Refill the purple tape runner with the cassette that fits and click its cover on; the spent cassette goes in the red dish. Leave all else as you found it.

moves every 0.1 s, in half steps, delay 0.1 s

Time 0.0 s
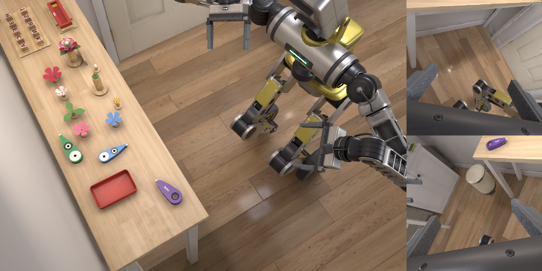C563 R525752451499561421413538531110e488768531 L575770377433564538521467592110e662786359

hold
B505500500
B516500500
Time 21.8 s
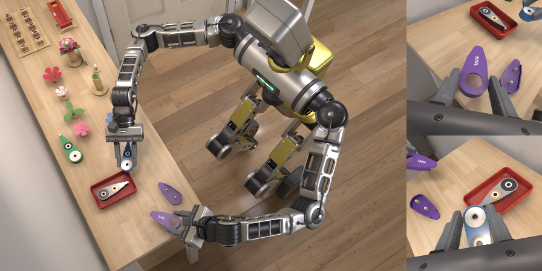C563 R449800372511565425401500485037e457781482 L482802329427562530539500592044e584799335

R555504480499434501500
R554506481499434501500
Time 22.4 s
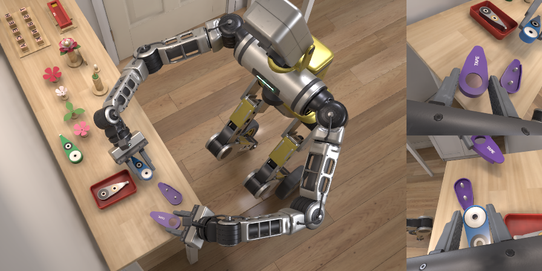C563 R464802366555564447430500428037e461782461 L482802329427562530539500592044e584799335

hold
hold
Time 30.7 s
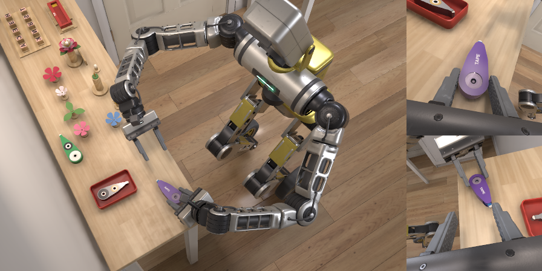C563 R470792379542564436416501445054e457781482 L484813353441560554567499574044e581806339

L500488500
hold
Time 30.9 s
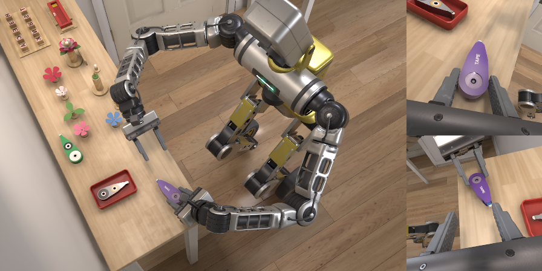C563 R470792379542564436416500445054e457781482 L484811353441561553567500574044e581805339

hold
hold
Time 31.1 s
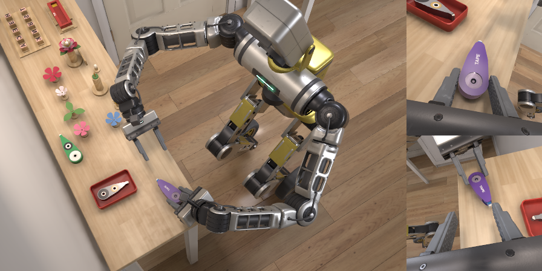C563 R470792379542564436416500445054e457781482 L484811353441561553567500574044e581805339

L500504500
L500510500
L500512500
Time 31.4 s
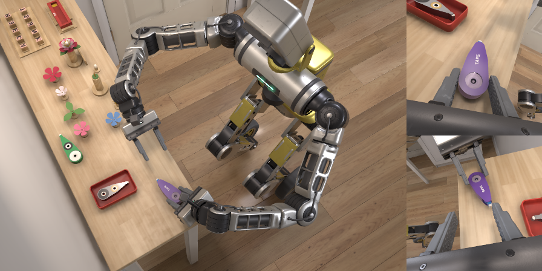C563 R470792379542564436416500445054e457781482 L484811353441560554567500574044e581805339

L500510500
hold
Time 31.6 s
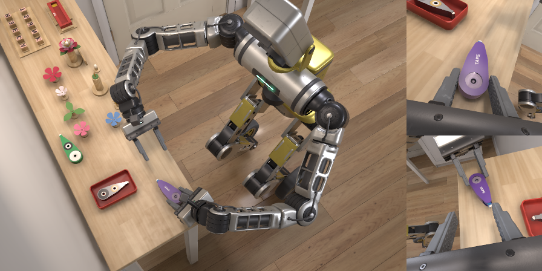C563 R470792379542564436416500445054e457781482 L483813353441560554567500574044e581806340

hold
hold
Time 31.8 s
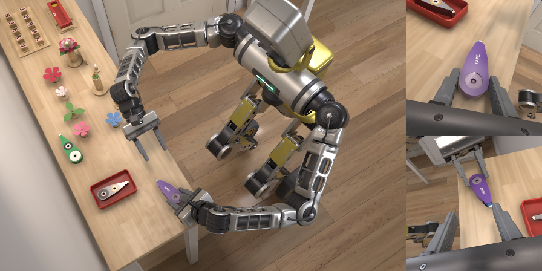C563 R470792379542564436416500445054e457781482 L483813353441560554567500574044e581806340

L500500500500500500521
hold
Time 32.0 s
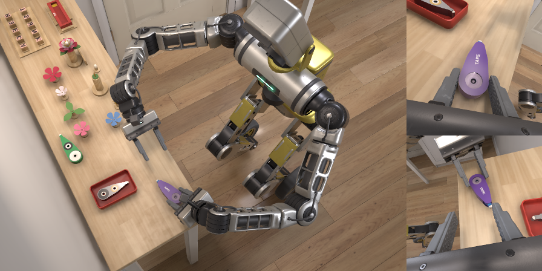C563 R470792379542564436416500445054e457781482 L483813353441560554567500574046e581806340

hold
hold
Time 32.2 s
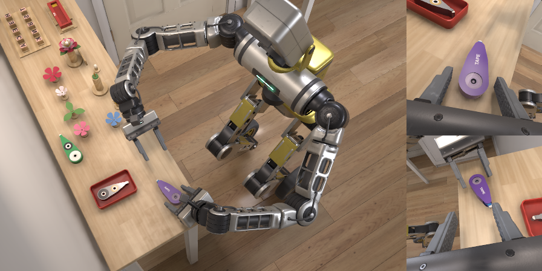C563 R470792379542564436416500445054e457781482 L483813353441560554567500574065e581806340

L500498500
L500492500
L501480499
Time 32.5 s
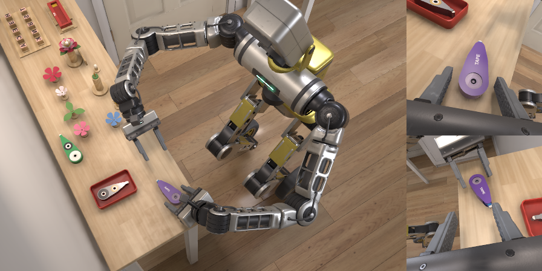C563 R470792379542564436416500445054e457781482 L483813353441560554567500574065e581806340

L507466495
L521452492
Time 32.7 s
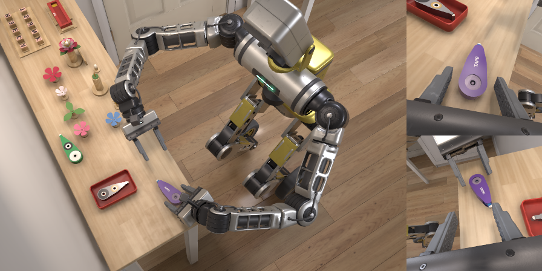C563 R470792379542564436416500445054e457781482 L484809353441560554567499574065e581804339

L536438489
L553430491
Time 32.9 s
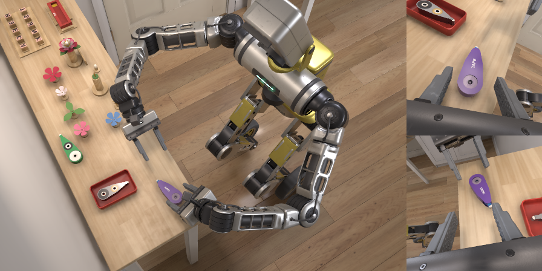C563 R470792379542564436416500445054e457781482 L488802351441560553567500574065e583802337

L565428490e536482481
L566436492e536486484
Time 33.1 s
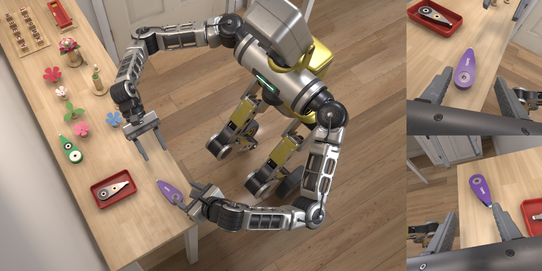C563 R470792379542564436416500445054e457781482 L495794350441560553567500574065e587800335

L556450494
L537466495
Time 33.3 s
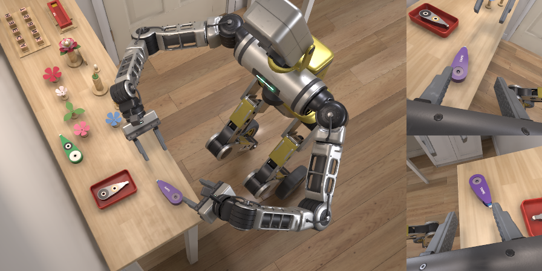C563 R470792379542564436416501445054e457781482 L501789350441560553567500575065e590798333

L515484498
L503496500
